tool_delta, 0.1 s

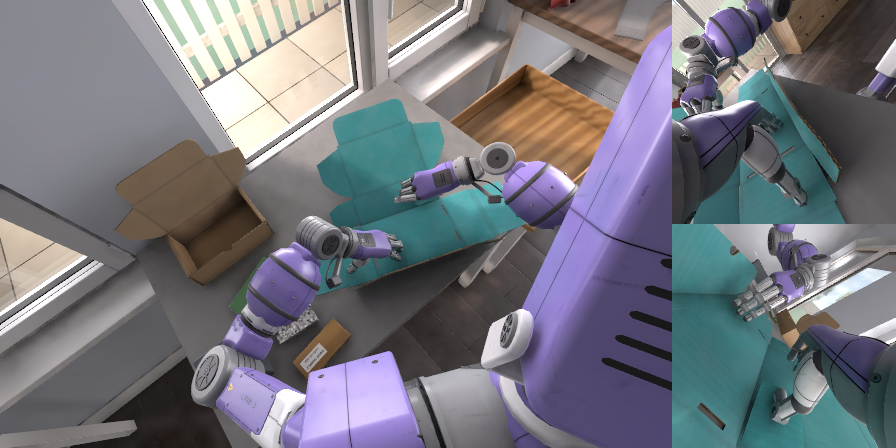R 74 755 436, -52 82 25, -82 -40 -41, 31, tips 15 15 108, 16 79 108, 6 44 74, -10 40 66. L -18 776 276, -4 100 1, -96 -4 -27, 96, tips 15 12 123, 21 -106 124, 4 -107 125, -13 -107 122. Base. Camera 795, -13 89 44, 99 14 0

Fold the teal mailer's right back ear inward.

R495494476500500500501t500499500i500500500m500500500r500500500 L501503510495502500500t500500500i500500500m499506503r500500500 B500500500
